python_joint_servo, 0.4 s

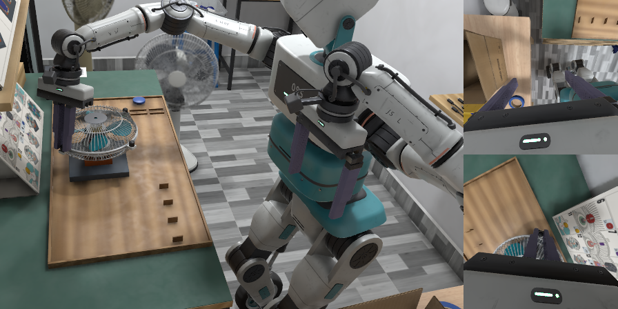R joints 109 26 -124 49 -53 70 150, 662 -250 141, 18 17 -97, 70 -71 0, 14. L joints 137 67 -93 123 130 -112 64, 281 278 307, 0 0 -100, 0 -100 0, 128. Torso joints 334. Base. Camera 788 804 865, -42 -70 -58, -89 45 10
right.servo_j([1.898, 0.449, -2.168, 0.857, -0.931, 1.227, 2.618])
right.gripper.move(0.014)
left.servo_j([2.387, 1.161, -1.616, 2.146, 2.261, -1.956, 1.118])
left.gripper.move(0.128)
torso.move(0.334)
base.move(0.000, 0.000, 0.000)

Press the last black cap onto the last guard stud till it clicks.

right.servo_j([1.898, 0.450, -2.168, 0.863, -0.932, 1.221, 2.622])
right.gripper.move(0.000)
left.servo_j([2.387, 1.163, -1.616, 2.148, 2.261, -1.956, 1.118])
